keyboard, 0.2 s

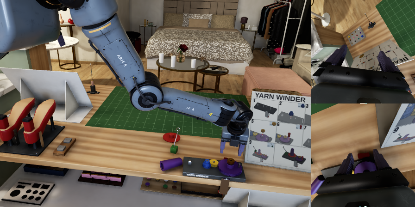R 319 604 836, 6 96 26, 97 0 -25, 60. L -497 251 1296, 0 82 57, 62 45 -65, 94. Base. Camera 661, 1 43 90, 100 -2 0

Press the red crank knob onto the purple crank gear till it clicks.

R> f2 w1
